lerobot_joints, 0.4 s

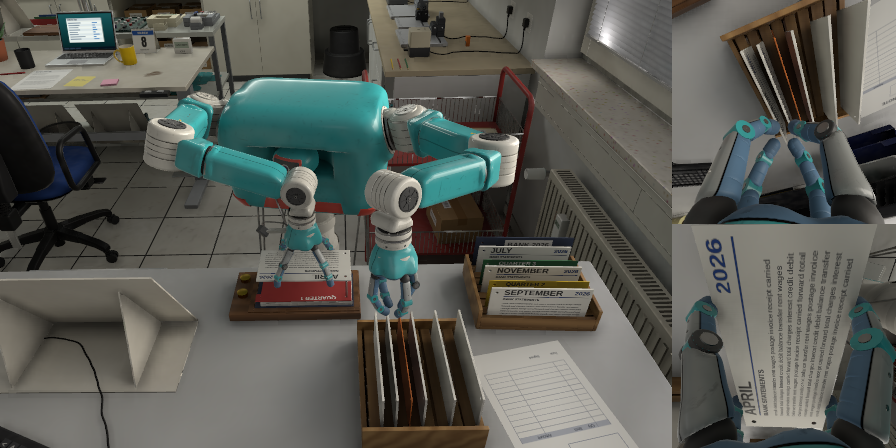R joints 109 16 -88 90 -76 74 127, 375 70 840, 0 0 -100, -83 56 0, 126, tips 0 -82 117, 82 0 118, 0 82 118, -82 0 117. L joints 94 59 -70 80 -90 93 169, 583 288 953, 17 6 -98, -60 80 -6, 17, tips 0 15 123, 15 0 123, 0 -15 123, -15 0 123. Torso joints 323. Base. Camera 1230 325 1583, -80 -17 -57, -19 98 -2
{"right_j1.pos": 109.3, "right_j2.pos": 15.9, "right_j3.pos": -88.4, "right_j4.pos": 89.7, "right_j5.pos": -76.3, "right_j6.pos": 74.3, "right_j7.pos": 127.0, "right_grip.pos": 100, "right_thumb_x.pos": 0.0, "right_thumb_y.pos": -82.2, "right_thumb_z.pos": 117.3, "right_index_x.pos": 81.6, "right_index_y.pos": 0.0, "right_index_z.pos": 117.5, "right_middle_x.pos": 0.0, "right_middle_y.pos": 81.7, "right_middle_z.pos": 117.7, "right_ring_x.pos": -81.9, "right_ring_y.pos": 0.0, "right_ring_z.pos": 117.5, "left_j1.pos": 93.9, "left_j2.pos": 58.9, "left_j3.pos": -69.7, "left_j4.pos": 80.4, "left_j5.pos": -90.1, "left_j6.pos": 93.0, "left_j7.pos": 168.6, "left_grip.pos": 14, "left_thumb_x.pos": 0.0, "left_thumb_y.pos": 15.4, "left_thumb_z.pos": 123.1, "left_index_x.pos": 15.3, "left_index_y.pos": 0.0, "left_index_z.pos": 122.8, "left_middle_x.pos": 0.0, "left_middle_y.pos": -15.2, "left_middle_z.pos": 122.6, "left_ring_x.pos": -15.2, "left_ring_y.pos": 0.0, "left_ring_z.pos": 122.9, "t1.pos": 322.6, "forward.pos": 0.0, "left.pos": 0.0, "turn_left.pos": 0.0}

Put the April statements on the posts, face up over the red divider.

{"right_j1.pos": 109.4, "right_j2.pos": 15.9, "right_j3.pos": -88.4, "right_j4.pos": 89.7, "right_j5.pos": -76.3, "right_j6.pos": 74.3, "right_j7.pos": 127.0, "right_grip.pos": 100, "right_thumb_x.pos": 0.0, "right_thumb_y.pos": -73.2, "right_thumb_z.pos": 121.3, "right_index_x.pos": 68.2, "right_index_y.pos": -2.0, "right_index_z.pos": 123.2, "right_middle_x.pos": -1.0, "right_middle_y.pos": 67.9, "right_middle_z.pos": 124.1, "right_ring_x.pos": -64.9, "right_ring_y.pos": -2.0, "right_ring_z.pos": 124.5, "left_j1.pos": 92.2, "left_j2.pos": 56.3, "left_j3.pos": -70.5, "left_j4.pos": 75.8, "left_j5.pos": -89.4, "left_j6.pos": 92.7, "left_j7.pos": 172.3, "left_grip.pos": 14, "left_thumb_x.pos": 0.0, "left_thumb_y.pos": 15.4, "left_thumb_z.pos": 123.1, "left_index_x.pos": 15.4, "left_index_y.pos": 0.0, "left_index_z.pos": 122.7, "left_middle_x.pos": 0.0, "left_middle_y.pos": -15.3, "left_middle_z.pos": 122.6, "left_ring_x.pos": -15.3, "left_ring_y.pos": 0.0, "left_ring_z.pos": 122.9, "t1.pos": 322.7, "forward.pos": 0.0, "left.pos": 0.0, "turn_left.pos": 0.0}
